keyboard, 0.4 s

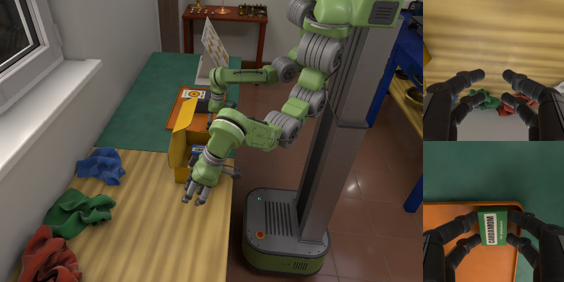R 27 853 1200, -9 100 1, -10 0 -99, 35, tips 18 -26 146, 18 25 146, -18 25 146, -18 -25 146. L -39 654 587, -35 93 4, -11 1 -99, 23, tips 19 20 147, 18 -20 146, -18 -20 147, -18 20 146. Base. Camera 877, 1 62 78, 100 -2 0

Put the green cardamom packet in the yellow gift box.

R> r35 x15
